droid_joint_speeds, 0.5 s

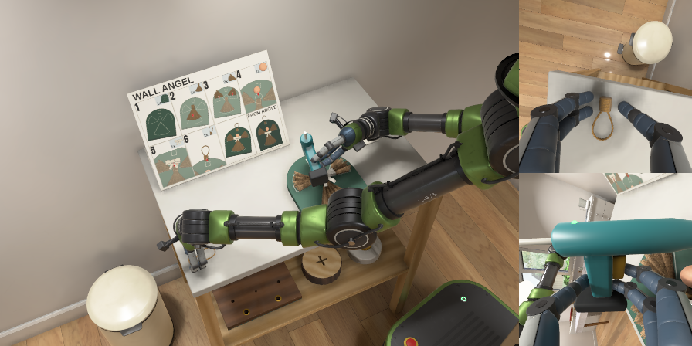R joints -27 27 44 116 -79 45, 541 250 129, 10 95 -30, 29 -32 -90, 35, tips 0 -29 146, 12 31 147, -12 15 147. L joints 46 36 48 34 -59 113, 562 657 19, 1 9 -100, 99 -13 0, 34, tips 0 26 146, 12 -25 146, -12 -25 146. Torso joints 678. Base. Camera -158 886 1234, 53 -34 -77, -59 -80 -5

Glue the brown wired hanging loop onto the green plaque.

[0.00, 0.00, 0.00, 0.00, 0.00, 0.00, 0.85, 0.000, 0.000, 0.000, 0.000, 0.000, 0.000, 0.000, 0.000, 0.000, 0.00, 0.00, 0.00, 0.00, 0.00, 0.00, 0.82, 0.000, -0.014, 0.000, 0.000, 0.010, 0.000, 0.000, 0.010, 0.000, 0.000, 0.000, 0.000, 0.000]
